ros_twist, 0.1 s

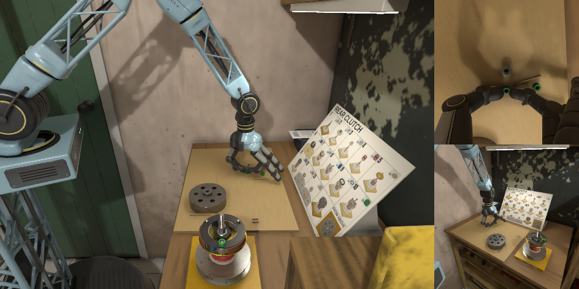R 727 -85 18, 3 -1 -100, 73 -68 3, 9, tips 0 -17 158, 30 125 157, 0 15 161, -30 124 157. Camera 329 -831 570, 31 83 -46, 93 -37 -4

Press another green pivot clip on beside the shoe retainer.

twist: {linear: {x: 0.000, y: 0.000, z: 0.000}, angular: {x: 0.00, y: 0.00, z: 0.00}}
gripper: {position: 0.005}
thumb: {thumb_x: 0.000, thumb_y: -0.014, thumb_z: -0.010}
index: {index_x: 0.000, index_y: -0.018, index_z: 0.019}
middle: {middle_x: 0.000, middle_y: -0.006, middle_z: -0.019}
ring: {ring_x: 0.000, ring_y: -0.008, ring_z: 0.010}
